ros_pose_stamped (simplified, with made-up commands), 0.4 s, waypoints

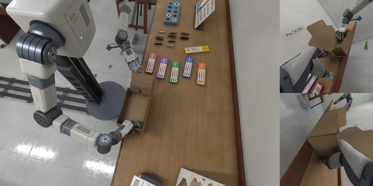R 435 -353 821, 62 8 -78, 5 99 14, 6, tips 15 35 124, 21 55 124, 4 57 124, -12 59 121, -28 61 109. L 342 5 894, 31 -39 -87, -53 69 -49, 78, tips 15 -3 127, 21 -93 127, 4 -98 126, -13 -100 122, -28 -100 104. Base. Camera 518 -500 1676, -11 41 -90, 98 20 -3
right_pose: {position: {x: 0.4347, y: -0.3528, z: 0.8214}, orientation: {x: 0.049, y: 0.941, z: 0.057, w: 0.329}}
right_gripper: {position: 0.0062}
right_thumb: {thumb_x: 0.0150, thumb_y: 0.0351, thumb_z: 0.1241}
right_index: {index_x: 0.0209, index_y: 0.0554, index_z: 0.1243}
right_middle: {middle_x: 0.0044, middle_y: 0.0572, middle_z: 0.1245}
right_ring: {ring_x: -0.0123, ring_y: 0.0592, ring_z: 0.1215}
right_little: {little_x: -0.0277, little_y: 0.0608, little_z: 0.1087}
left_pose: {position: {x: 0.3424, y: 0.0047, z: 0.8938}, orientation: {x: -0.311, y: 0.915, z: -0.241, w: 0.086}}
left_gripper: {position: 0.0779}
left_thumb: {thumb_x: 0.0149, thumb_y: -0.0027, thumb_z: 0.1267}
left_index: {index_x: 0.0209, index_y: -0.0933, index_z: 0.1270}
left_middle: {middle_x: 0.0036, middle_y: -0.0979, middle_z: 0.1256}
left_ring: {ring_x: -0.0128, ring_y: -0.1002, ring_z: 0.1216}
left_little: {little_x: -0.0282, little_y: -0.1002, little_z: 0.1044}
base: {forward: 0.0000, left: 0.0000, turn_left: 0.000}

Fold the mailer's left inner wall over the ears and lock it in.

right_pose: {position: {x: 0.4359, y: -0.3517, z: 0.8102}, orientation: {x: 0.047, y: 0.937, z: 0.059, w: 0.342}}
right_gripper: {position: 0.0000}
right_thumb: {thumb_x: 0.0161, thumb_y: 0.0463, thumb_z: 0.1210}
right_index: {index_x: 0.0208, index_y: 0.0534, index_z: 0.1236}
right_middle: {middle_x: 0.0045, middle_y: 0.0556, middle_z: 0.1237}
right_ring: {ring_x: -0.0122, ring_y: 0.0589, ring_z: 0.1207}
right_little: {little_x: -0.0277, little_y: 0.0604, little_z: 0.1087}
left_pose: {position: {x: 0.3542, y: -0.0083, z: 0.9047}, orientation: {x: -0.276, y: 0.929, z: -0.235, w: 0.073}}
left_gripper: {position: 0.0904}
left_thumb: {thumb_x: 0.0150, thumb_y: 0.0059, thumb_z: 0.1244}
left_index: {index_x: 0.0207, index_y: -0.1000, index_z: 0.1253}
left_middle: {middle_x: 0.0046, middle_y: -0.1006, middle_z: 0.1257}
left_ring: {ring_x: -0.0128, ring_y: -0.0997, ring_z: 0.1217}
left_little: {little_x: -0.0272, little_y: -0.0990, little_z: 0.1055}
base: {forward: -0.0002, left: 0.0000, turn_left: 0.000}
